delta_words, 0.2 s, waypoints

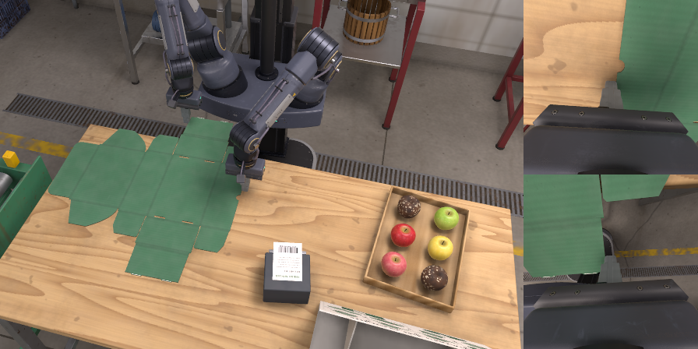R -236 1240 1275, -1 100 0, -98 -1 20, 0. L -25 1233 971, 0 100 0, -98 -1 21, 0. Base. Camera 1246, 2 77 64, 100 -2 0

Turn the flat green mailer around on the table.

R right 51 away 5 cw 10 open 1 L left 4 down 1 near 26 cw 10
